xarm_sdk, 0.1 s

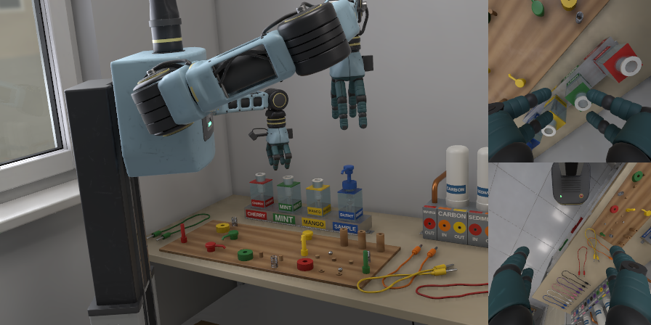R 411 -17 1257, 0 0 -100, 0 100 0, 112, tips 19 -66 131, 19 66 131, -19 66 131, -19 -66 131. L 276 629 994, -1 -1 -100, -18 98 -1, 42, tips 19 28 113, 19 -31 116, -19 -31 116, -19 31 116. Base. Camera 234 -1265 1482, -4 97 -24, 100 2 -8
right.set_servo_cartesian([411.3, -17.2, 1256.5, -179.9, -0.1, 180.0])
right.set_gripper_position(850)
right.move_thumb(18.6, -65.8, 131.2)
right.move_index(18.6, 65.7, 131.2)
right.move_middle(-18.6, 65.7, 131.2)
right.move_ring(-18.6, -65.7, 131.2)
left.set_servo_cartesian([275.6, 628.5, 994.1, -179.5, -0.5, -169.9])
left.set_gripper_position(322)
left.move_thumb(18.6, 28.1, 112.8)
left.move_index(18.6, -30.5, 115.7)
left.move_middle(-18.6, -30.7, 115.6)
left.move_ring(-18.6, 31.3, 116.1)
base.move(0.0, 0.0, 0.0)

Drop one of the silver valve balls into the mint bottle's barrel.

right.set_servo_cartesian([411.0, -17.5, 1256.6, -179.9, -0.2, 180.0])
left.set_servo_cartesian([295.6, 584.6, 984.1, -179.5, -0.6, -163.9])
left.set_gripper_position(220)
left.move_thumb(18.6, 20.1, 108.8)
left.move_index(18.6, -22.5, 108.7)
left.move_middle(-18.6, -21.7, 108.6)
left.move_ring(-18.6, 22.3, 109.1)
base.move(-0.1, 0.0, 0.0)
